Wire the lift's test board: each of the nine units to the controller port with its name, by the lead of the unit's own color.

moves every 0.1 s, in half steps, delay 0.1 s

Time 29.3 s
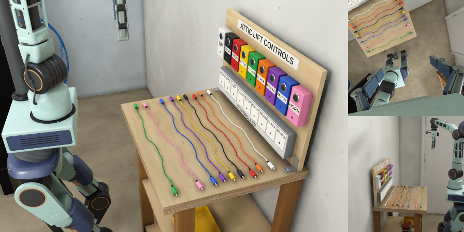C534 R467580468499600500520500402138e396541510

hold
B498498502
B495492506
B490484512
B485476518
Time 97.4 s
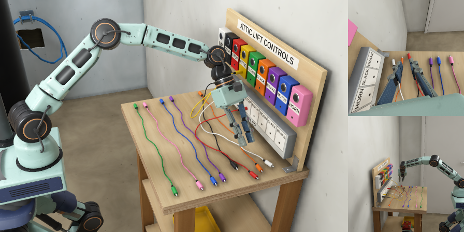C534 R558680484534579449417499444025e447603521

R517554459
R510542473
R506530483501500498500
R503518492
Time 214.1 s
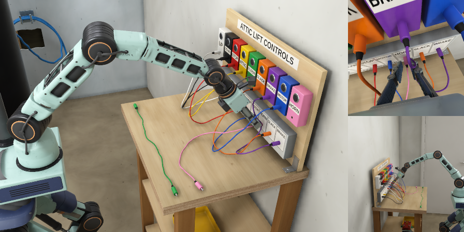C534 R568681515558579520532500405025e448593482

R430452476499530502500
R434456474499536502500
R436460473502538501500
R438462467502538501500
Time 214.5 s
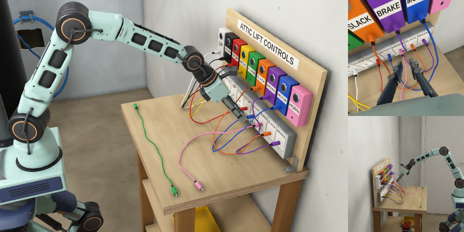C534 R554671510561579508513499401025e431581489

R439468462499538502500
R440474461499538502500
R442480457499538502500
R443488451499538502500
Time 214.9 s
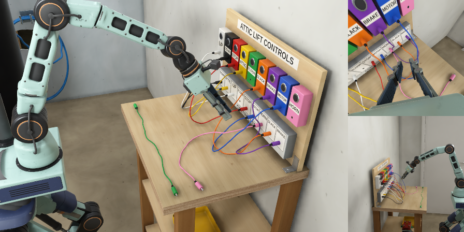C534 R540663502561579491485500401025e417575494

R447498446499538502500
R452508442499538502500
R459518442499536502500
R464526441500536500500
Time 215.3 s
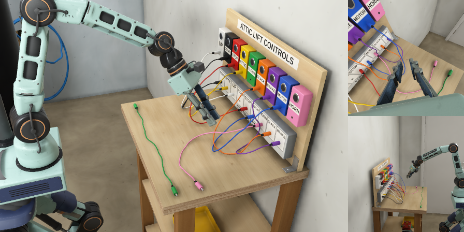C534 R529662490556579474458500409025e409573494

R468534439500538500500
R472540441499538502500
R474544445499536502500
R476548449499536502500e533512512
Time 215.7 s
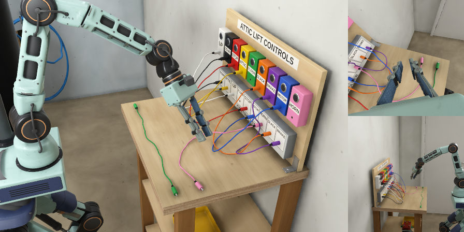C534 R521669478547579460435500424025e411573496

R479556451500534500500
R485562457500526500500
R490562467500516500500
R495558478
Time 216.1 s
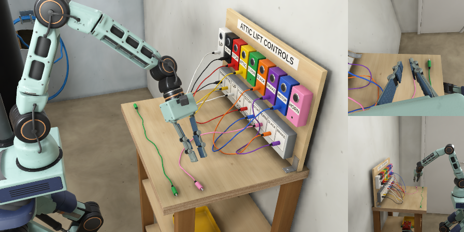C534 R517681467535579450419500442025e419577499

R498546484
R501532491
R499518497
R500508500
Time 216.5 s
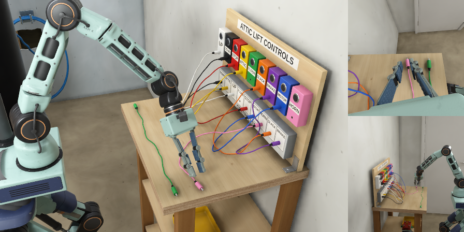C534 R516691463534579449417500444025e425580502

hold
R500500500
hold
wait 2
R505512496499508502500
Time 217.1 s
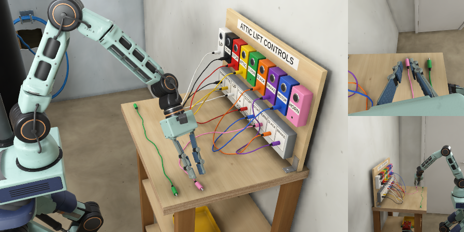C534 R516692463534579449417500444025e425580502

R507526493499514502500
R509534494500512500500
R503532495500508500500
R501526498
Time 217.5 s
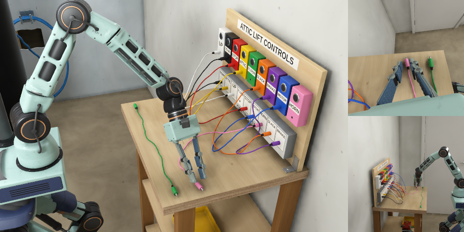C534 R517697462530579446413499450025e430583505

R500518500
R500508500
hold
hold
